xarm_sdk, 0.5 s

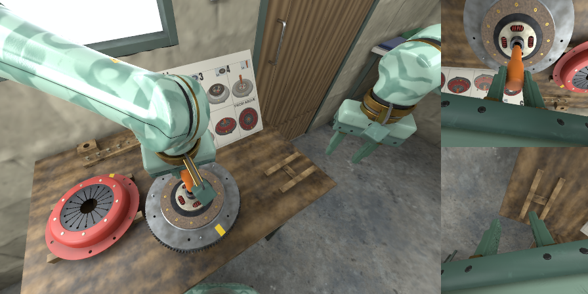R 408 -287 193, 0 0 -100, 44 90 0, 46. L 361 75 191, 24 8 -97, -31 95 0, 26. Base. Head 0 50. Camera 156 0 517, 64 0 -77, 0 -100 0
right.set_servo_cartesian([407.7, -286.9, 193.4, -179.8, 0.0, 154.2])
right.set_gripper_position(353)
left.set_servo_cartesian([361.3, 74.7, 191.1, 179.8, 14.9, -162.0])
left.set_gripper_position(199)
base.move(0.0, 0.0, 0.0)
head.move(0.0, 50.0)

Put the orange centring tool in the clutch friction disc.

right.set_servo_cartesian([407.6, -286.7, 193.4, -179.8, 0.0, 154.2])
left.set_servo_cartesian([361.9, 73.6, 181.1, 179.9, 14.8, -162.0])
left.set_gripper_position(124)
base.move(0.2, -0.1, 0.0)
